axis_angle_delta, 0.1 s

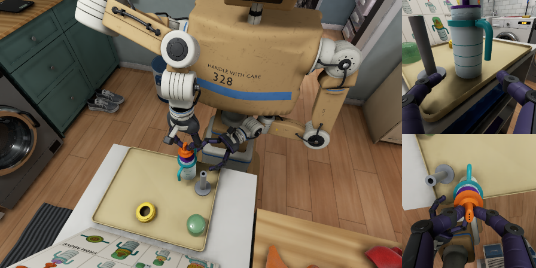R 349 -130 191, 0 0 -100, -21 -98 0, 9, tips 0 -13 145, 0 13 145. L 292 -77 41, 73 -67 -13, -68 -74 0, 79, tips 0 48 146, 0 -48 147. Base. Camera 686 -4 722, -59 -13 -80, -24 97 1

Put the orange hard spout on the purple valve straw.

right position: -0.2 0.2 -0.5; rotation: 0.44 0.90 0.03 0.4; gripper: 0.0; thumb: 0.0 0.4 -0.2; index: 0.0 -0.5 -0.2
left position: 0.0 0.0 0.0; rotation: 0.86 0.51 -0.04 0.1; gripper: 7.9; thumb: 0.0 0.0 0.0; index: 0.0 0.0 0.0
base: 0.0 0.0 0.0
